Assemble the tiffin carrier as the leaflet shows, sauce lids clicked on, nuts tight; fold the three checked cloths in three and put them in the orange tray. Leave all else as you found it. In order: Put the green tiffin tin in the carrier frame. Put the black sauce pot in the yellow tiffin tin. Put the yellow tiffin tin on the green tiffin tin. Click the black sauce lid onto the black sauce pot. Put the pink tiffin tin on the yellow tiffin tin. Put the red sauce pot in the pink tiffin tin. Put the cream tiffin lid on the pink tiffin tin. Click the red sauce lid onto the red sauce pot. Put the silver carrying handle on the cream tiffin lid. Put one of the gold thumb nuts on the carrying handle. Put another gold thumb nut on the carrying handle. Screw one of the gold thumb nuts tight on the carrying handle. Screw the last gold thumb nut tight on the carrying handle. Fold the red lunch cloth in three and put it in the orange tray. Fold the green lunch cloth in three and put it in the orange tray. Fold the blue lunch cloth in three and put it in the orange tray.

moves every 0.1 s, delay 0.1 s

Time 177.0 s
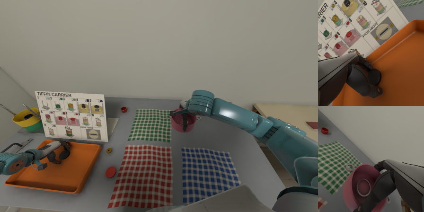C544 R533604338500600500503500600096t516476617i521610621m504609624e601578300 L368653307500600500507500400061t515491624i521415625m504415625e375556230 E485544

Lt501480498i500514499m500508499
Lt502478497i500515498m500508499
Lt502479496i500513498m500509499
Li499514497m500508499
Lt501481496i499514498m500508499
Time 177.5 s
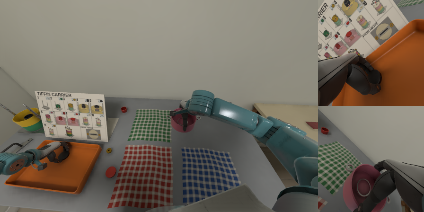C544 R533604338500600500503500600096t516476617i521610621m504609624e601578300 L368653306500600500507500400044t515482624i522423625m504423625e375556230 E485544

Li499515498
Rt497515505i498479505 Li499514498
L500501500t501482497i500512498m501506499
L500501499t501486498i500509499m501505499
L500502498t501488498i500508499m501504499
L500499498t501490498i499506499m500503499
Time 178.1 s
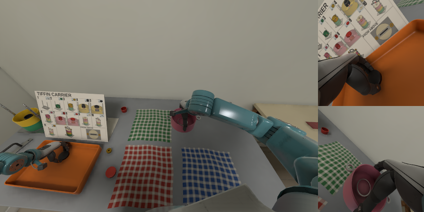C544 R533604338500600500503500600096t516476617i521610621m504609624e601578299 L368653306500600500507500400044t515483624i522424625m504424625e375556230 E485544

L500496498t501491499
L500494499t500495500i499504500m500502500
L500493499
L500494499
L500496500t500493499
